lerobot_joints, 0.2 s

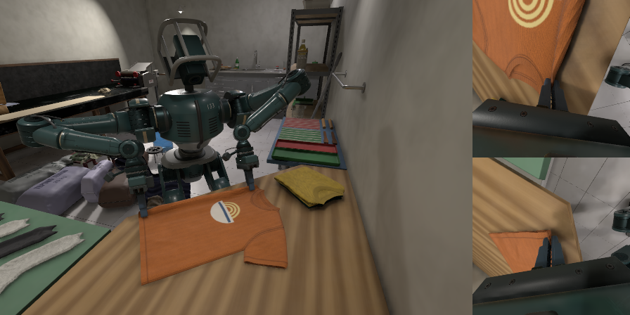R joints 117 74 -125 142 -117 72 -15, 372 -270 824, 42 -3 -91, -90 5 -42, 4. L joints 123 30 -129 134 -112 60 15, 390 114 822, 43 -2 -90, -90 5 -43, 4. Torso joints 259. Base. Camera 1012 -235 1300, -81 38 -44, 42 91 -1
{"right_j1.pos": 117.3, "right_j2.pos": 74.3, "right_j3.pos": -124.8, "right_j4.pos": 141.8, "right_j5.pos": -116.9, "right_j6.pos": 71.7, "right_j7.pos": -15.2, "right_grip.pos": 4, "left_j1.pos": 123.2, "left_j2.pos": 29.5, "left_j3.pos": -129.0, "left_j4.pos": 134.1, "left_j5.pos": -111.7, "left_j6.pos": 59.7, "left_j7.pos": 15.4, "left_grip.pos": 4, "t1.pos": 258.8, "forward.pos": 0.0, "left.pos": 0.0, "turn_left.pos": 0.0}

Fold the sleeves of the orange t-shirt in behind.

{"right_j1.pos": 117.1, "right_j2.pos": 74.4, "right_j3.pos": -124.9, "right_j4.pos": 142.1, "right_j5.pos": -117.2, "right_j6.pos": 71.8, "right_j7.pos": -14.8, "right_grip.pos": 1, "left_j1.pos": 123.1, "left_j2.pos": 29.5, "left_j3.pos": -129.0, "left_j4.pos": 134.3, "left_j5.pos": -111.9, "left_j6.pos": 59.8, "left_j7.pos": 15.6, "left_grip.pos": 1, "t1.pos": 259.1, "forward.pos": 0.0, "left.pos": 0.0, "turn_left.pos": 0.0}
